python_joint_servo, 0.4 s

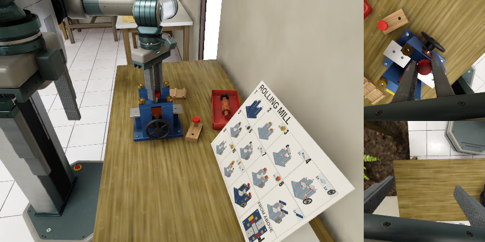R joints 12 110 6 125 -63 93 -146, 368 -477 1139, 0 0 -100, 0 100 0, 128. L joints 89 5 -82 103 90 -98 -115, 490 -96 995, 0 0 -100, -55 -84 0, 29. Torso joints 696. Base. Camera 593 -789 1424, -1 79 -62, 100 2 0
right.servo_j([0.201, 1.927, 0.111, 2.175, -1.103, 1.623, -2.543])
right.gripper.move(0.128)
left.servo_j([1.548, 0.081, -1.424, 1.791, 1.576, -1.713, -2.013])
left.gripper.move(0.029)
torso.move(0.696)
base.move(0.000, 0.000, 0.000)

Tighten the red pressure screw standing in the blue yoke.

right.servo_j([0.200, 1.929, 0.114, 2.173, -1.100, 1.624, -2.544])
left.servo_j([1.555, 0.083, -1.431, 1.790, 1.585, -1.705, -2.453])
left.gripper.move(0.024)
torso.move(0.694)
